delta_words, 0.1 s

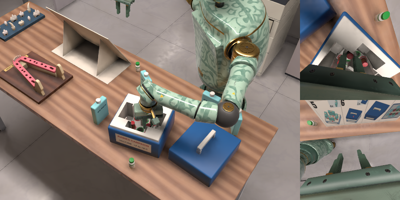R -137 998 1469, -5 100 0, -87 -5 48, 44. L -5 1107 828, -1 100 1, -100 -1 -9, 19. Base. Camera 1215, 0 75 66, 100 0 0

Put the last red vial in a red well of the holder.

R right 0 L right 1 down 18 tipaway 0 close 6 B500500500
